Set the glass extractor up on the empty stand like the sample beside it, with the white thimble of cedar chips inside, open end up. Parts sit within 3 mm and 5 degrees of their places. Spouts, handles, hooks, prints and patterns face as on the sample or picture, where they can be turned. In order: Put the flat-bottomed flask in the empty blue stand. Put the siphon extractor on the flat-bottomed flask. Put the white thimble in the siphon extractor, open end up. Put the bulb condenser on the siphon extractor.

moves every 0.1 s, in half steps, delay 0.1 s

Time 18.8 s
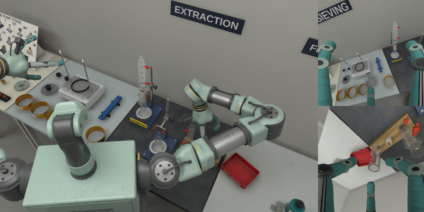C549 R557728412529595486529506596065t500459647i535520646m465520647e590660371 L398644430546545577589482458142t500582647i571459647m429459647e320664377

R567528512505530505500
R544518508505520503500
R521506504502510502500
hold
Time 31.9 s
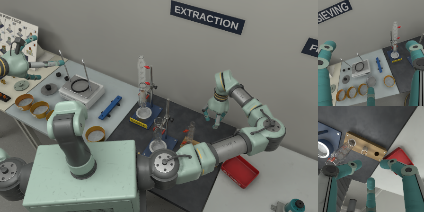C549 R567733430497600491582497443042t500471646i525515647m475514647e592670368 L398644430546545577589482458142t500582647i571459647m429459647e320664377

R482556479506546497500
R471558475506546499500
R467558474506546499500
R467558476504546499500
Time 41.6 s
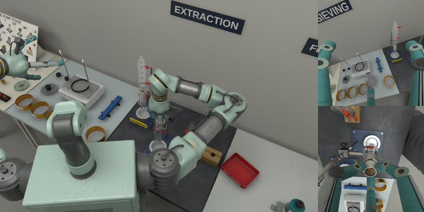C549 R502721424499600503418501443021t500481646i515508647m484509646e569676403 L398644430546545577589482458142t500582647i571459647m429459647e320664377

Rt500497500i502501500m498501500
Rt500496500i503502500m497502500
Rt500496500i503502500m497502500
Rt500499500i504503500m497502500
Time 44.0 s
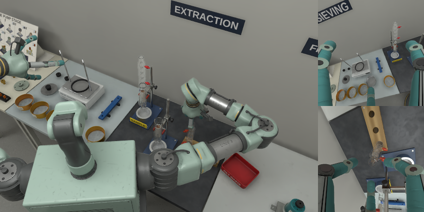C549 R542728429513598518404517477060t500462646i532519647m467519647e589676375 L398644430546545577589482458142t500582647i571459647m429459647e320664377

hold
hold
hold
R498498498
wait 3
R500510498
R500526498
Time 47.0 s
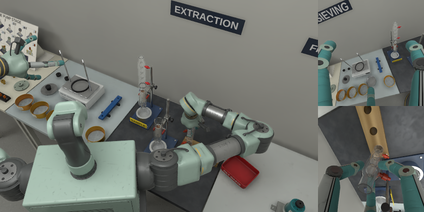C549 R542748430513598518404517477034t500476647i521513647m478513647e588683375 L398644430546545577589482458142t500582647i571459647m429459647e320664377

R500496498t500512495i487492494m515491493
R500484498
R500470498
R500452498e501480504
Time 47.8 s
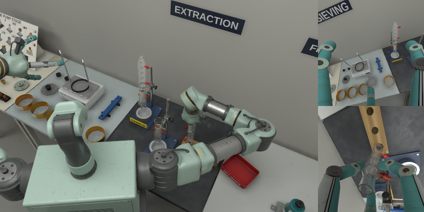C549 R542738430513597518404517476031t500478646i521512646m480512646e589679375 L398644430546545577589482458142t500582647i571459647m429459647e320664377

R493432507500468500500t500515494i482490491m519488490
R491434508500460500500
R492434510500456500500
R492434510500454498500
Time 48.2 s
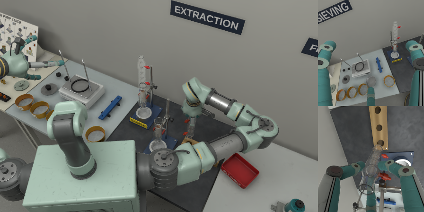C549 R541726432510598520410517460030t500478646i520512646m480512646e589675374 L398644430546545577589482458142t500582647i571459647m429459647e320664377

R492436510500454498500
R490436510500454500500
R490436510498454500500
R490434510498452500500
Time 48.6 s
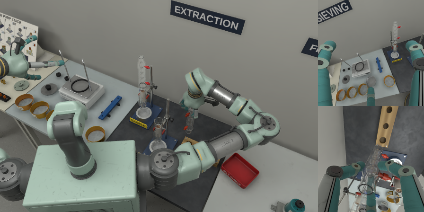C549 R540715434504598522425517436030t500478646i520512646m480512646e589671375 L398644430546545577589482458142t500582647i571459647m429459647e320664377

R490434510500452498500
R490434510500452500500
R489436508500454500500
R489438504500454500500
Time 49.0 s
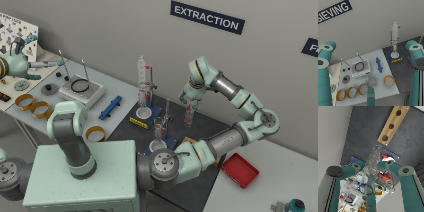C549 R537703436497598521450517415030t500478646i520512646m480512646e587666378 L398644430546545577589482458142t500582647i571459647m429459647e320664377

R486440501500454498500
R479442494500454498500
R473444487500454500500
R469448477500452500500
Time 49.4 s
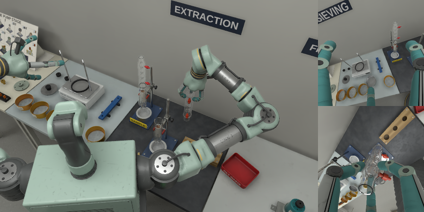C549 R535693437492598519476517404030t500478646i520512646m480512646e585662380 L398644430546545577589482458142t500582647i571459647m429459647e320664377

R467450474500452500500
R466450472500454498500
R466450472498454500500
R464450472498454500500
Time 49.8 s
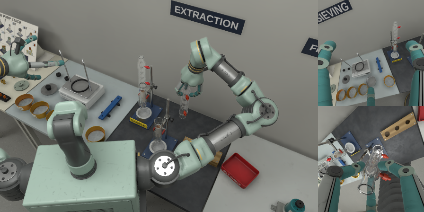C549 R529685433488598516502517401030t500478646i520512646m480512646e584658382 L398644430546545577589482458142t500582647i571459647m429459647e320664377

R464452472498454500500
R463454474500454500500
R463460474500454500500
R458472479500454500500
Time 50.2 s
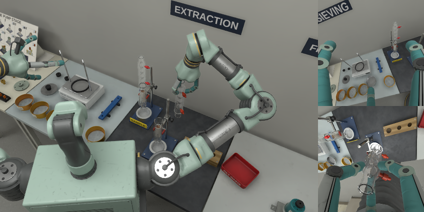C549 R522676428483598511533516407030t500478646i520512646m480512646e581652385 L398644430546545577589482458142t500582647i571459647m429459647e320664377

R452484482500454500500
R445498490500454500500
R442508492498454500500
R442514494498454498500
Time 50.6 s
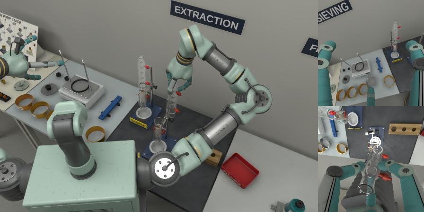C549 R515674425481598506555516418030t500478646i520512646m480512646e578650389 L398644429546545577589482458142t500582647i571459647m429459647e320664377

R444514494500456500500
R454510494500464500500
R464508494500472500500
R480502493500484500500
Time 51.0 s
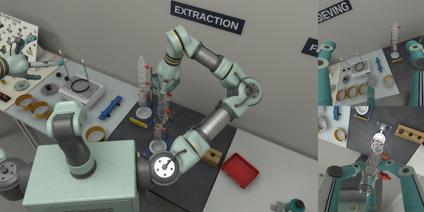C549 R505677425481598500575515436030t500478646i520512646m480512646e572650396 L398644430546545577589482458142t500582647i571459647m429459647e320664377

R491500496
hold
hold
hold
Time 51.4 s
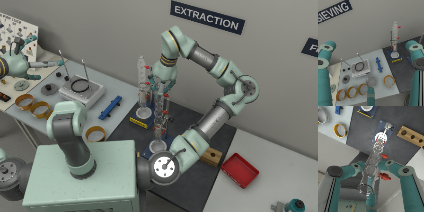C549 R502677424481598499580515442030t500478646i520512646m480512646e570650398 L398644429546545577589482458142t500582647i571459647m429459647e320664377

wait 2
R500506498
R502514498500502500500
R502526498
R502530498500502502500
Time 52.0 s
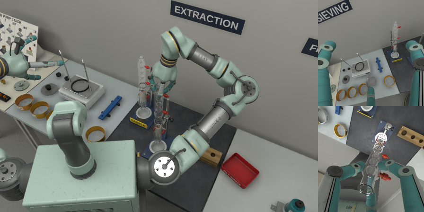C549 R502679424481598499580515441030t500478646i520512646m480512646e571650398 L398644430546545577589482458142t500582647i571459647m429459647e320664377

R500530498
R502528498
R500526498
R499526496
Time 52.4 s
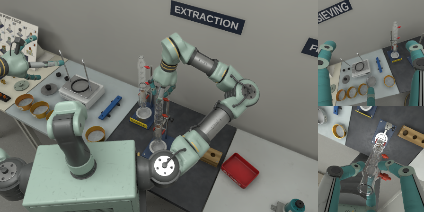C549 R502684425480598499579515441030t500478646i520512646m480512646e572654397 L398644430546545577589482458142t500582647i571459647m429459647e320664377

R499522496
R502518498
R502514498
hold
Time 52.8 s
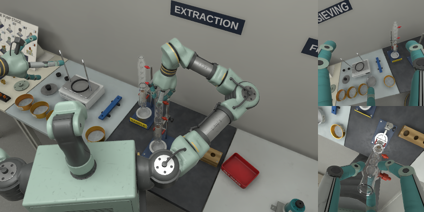C549 R502689425480598499579515441030t500478646i520512646m480512646e573657397 L398644430546545577589482458142t500582647i571459647m429459647e320664377

R499504496
hold
hold
hold
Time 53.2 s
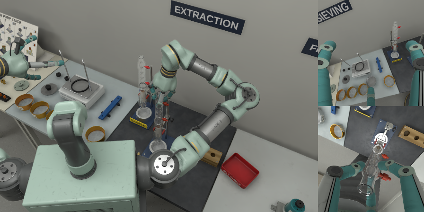C549 R502690424480598499579515441030t500478646i520512646m480512646e573658397 L398644429546545577589482458142t500582647i571459647m429459647e320664377

hold
Rt500507497i490495496m510493496
Rt500499500i499500500m501500500
Rt500498500i501501500m499501500
Rt500498500i502502500m498502500
Rt500497500i503502500m497502500
Rt500493500i506503500m495503500
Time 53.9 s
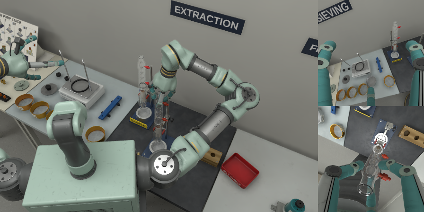C549 R502691424480598499579515441036t500475647i522513646m477514647e573658397 L398644430546545577589482458142t500582647i571459647m429459647e320664377

Rt500494500
Ri503502500
Rm499500500
hold
R502490498t500495500i504502500m496502500
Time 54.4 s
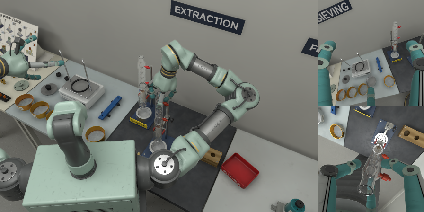C549 R502691424480598499579515441047t500469647i527516646m473516647e573658397 L398644430546545577589482458142t500582647i571459647m429459647e320664377

R502476498
R502458498
R502440498
R503428495
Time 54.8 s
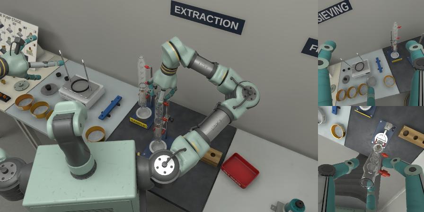C549 R503686425480598499579515441055t500464647i530518646m469518647e573656397 L398644430546545577589482458142t500582647i571459647m429459647e320664377

R504424489502500500500
R505430473506500499500t500493500i507504500m494504500
R505440452512502500500
R505454426518500501500
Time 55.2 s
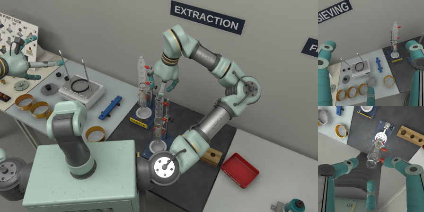C549 R503672421481598502579517441065t500459647i535520646m466520647e572647395 L398644430546545577589482458142t500582647i571459647m429459647e320664377

R503468406524500500500
R502480402524500500500i501500500
R501488414520500500500m499500500e521488468
R501492441513500502500e512492477
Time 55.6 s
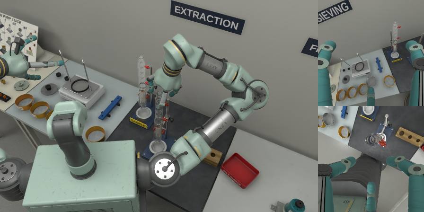C549 R504668405481597517579526444070t500457647i537521646m463522647e576645389 L398644429546544577589482458142t500582647i571459647m429459647e320664377

R500494469506500501500
hold
hold
hold
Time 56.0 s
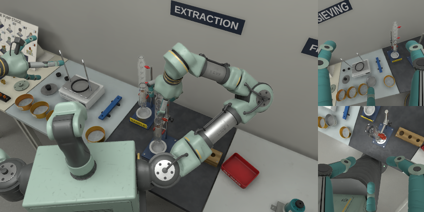C549 R504668402480596520579528445070t500457647i537521646m463521647e577644387 L398644430546545577589482458142t500582647i571459647m429459647e320664377

hold
hold
hold
hold
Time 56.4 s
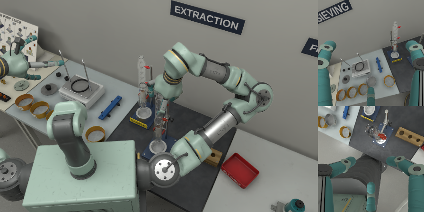C549 R504668402480596519579527445070t500457647i537521646m463521647e577644387 L398644429546545577589482458142t500582647i571459647m429459647e320664377

R502498498
hold
hold
hold
R499498496
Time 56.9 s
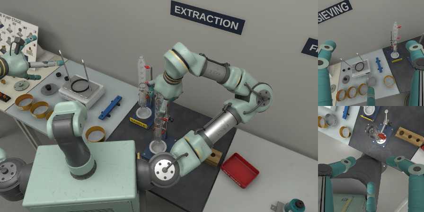C549 R504668402480596519579527445070t500457647i537521646m463521647e577644387 L398644430546545577589482458142t500582647i571459647m429459647e320664377

hold
hold
hold
hold
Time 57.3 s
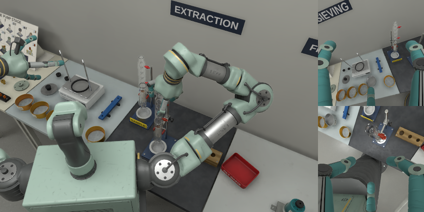C549 R504668402480596519579527445070t500457647i537521646m463521647e577644387 L398644430546545577589482458142t500582647i571459647m429459647e320664377

hold
hold
hold
hold
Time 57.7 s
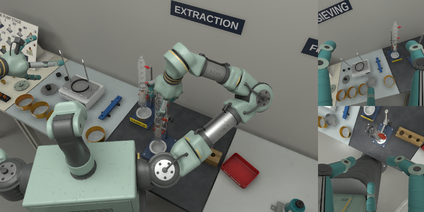C549 R504668402480596519579527445070t500457647i537521646m463521647e577644387 L398644430546545577589482458142t500582647i571459647m429459647e320664377

done
